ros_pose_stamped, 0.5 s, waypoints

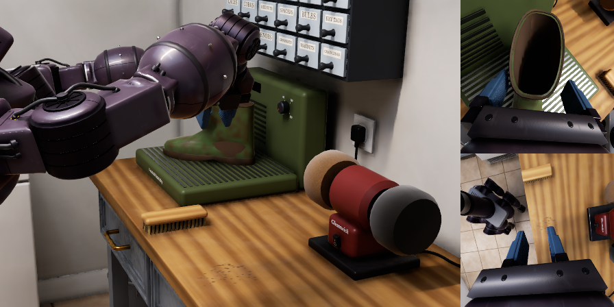R 560 195 324, -35 36 -87, 71 70 0, 36. L 324 763 191, 72 0 -70, -1 -100 0, 94. Camera 1011 -911 614, -34 90 -29, 93 36 1
right_pose: {position: {x: 0.5599, y: 0.1951, z: 0.3238}, orientation: {x: -0.373, y: -0.892, z: -0.100, w: 0.236}}
right_gripper: {position: 0.0355}
left_pose: {position: {x: 0.3239, y: 0.7632, z: 0.1915}, orientation: {x: 0.922, y: -0.003, z: 0.388, w: 0.001}}
left_gripper: {position: 0.0940}

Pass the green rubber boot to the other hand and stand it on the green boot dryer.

right_pose: {position: {x: 0.5598, y: 0.1947, z: 0.3241}, orientation: {x: -0.373, y: -0.892, z: -0.101, w: 0.236}}
left_pose: {position: {x: 0.2532, y: 0.7634, z: 0.2622}, orientation: {x: 0.921, y: -0.003, z: 0.389, w: 0.001}}
